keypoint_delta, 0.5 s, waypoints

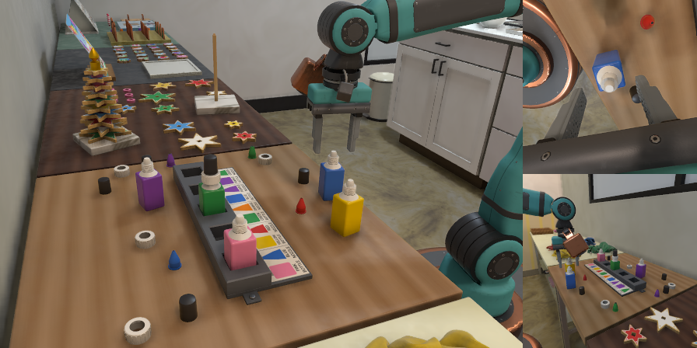R 149 338 815, 0 100 0, -99 0 -16, 59. Base. Camera 454, 1 44 90, 100 -2 0

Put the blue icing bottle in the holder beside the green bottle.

R500552500
